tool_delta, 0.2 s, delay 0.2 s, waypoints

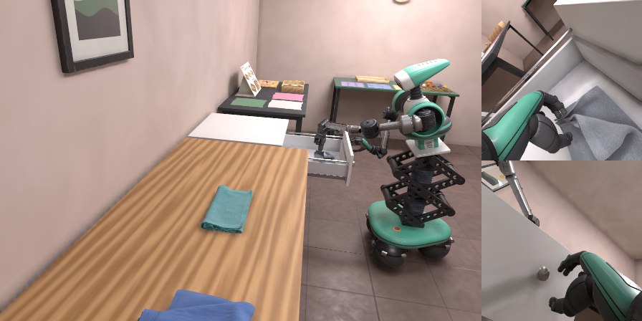R 827 867 2391, -93 32 19, -31 -95 8, 51, tips 15 14 125, 24 79 125, 6 80 125, -10 40 66, -21 39 59. L 590 877 2327, -9 99 -11, -21 -13 -97, 34, tips 15 -22 125, 24 -71 125, 6 -71 125, -10 -40 66, -21 -39 59. Base. Camera 1540, 1 39 92, 100 -3 0

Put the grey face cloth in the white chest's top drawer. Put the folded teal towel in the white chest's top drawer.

R499501500501499500501t500499499i500500500m500500500l501499499 L499498497500500500499t500501500i500499500m500499500r500499500l499500500 B500500500
